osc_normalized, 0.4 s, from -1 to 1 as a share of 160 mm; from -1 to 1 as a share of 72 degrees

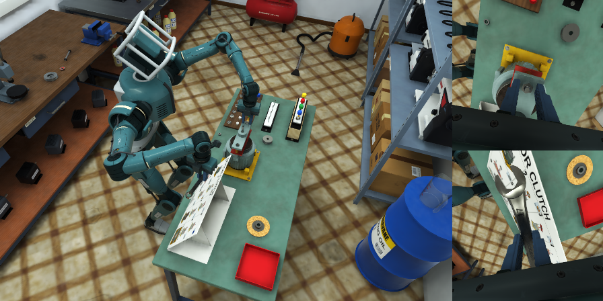R 430 -346 1101, 0 0 -100, 98 -20 0, 17. L 505 127 1001, -1 0 -100, 100 4 0, 26. Base. Camera 699 -1061 2150, -16 63 -76, 96 29 4

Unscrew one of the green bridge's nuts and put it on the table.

[0.000, 0.000, 0.000, 0.000, 0.000, 0.000, 1.00, 0.001, -0.001, -0.004, -0.002, 0.007, -0.660, 0.53, 0.000, 0.000, 0.000]
